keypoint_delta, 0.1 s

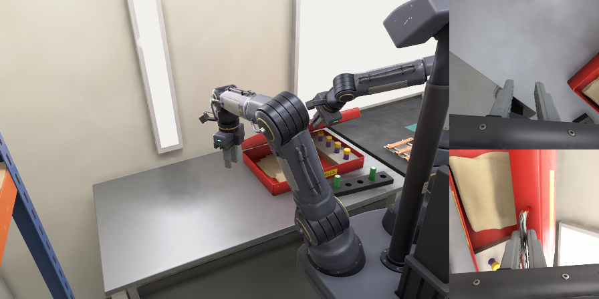R 288 572 1141, -23 78 58, -30 -62 73, 9. L -24 604 961, 0 100 0, 54 0 84, 28. Base. Camera 826, -4 50 86, 100 8 0

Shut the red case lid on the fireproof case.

R508539480506506491508515486 L500500500 B500500500
